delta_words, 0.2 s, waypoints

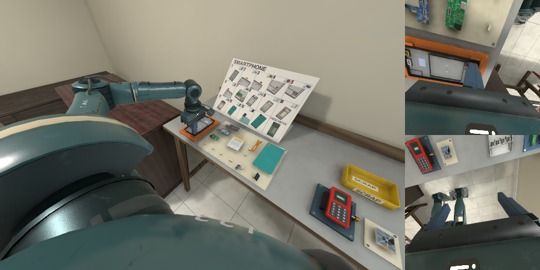R 454 201 -87, 0 100 0, 74 0 -67, 110. L -39 431 492, 1 100 0, -67 0 -74, 0. Base. Camera 460, 0 68 73, 100 0 0

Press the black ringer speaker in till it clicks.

L down 1 open 1 B500500500
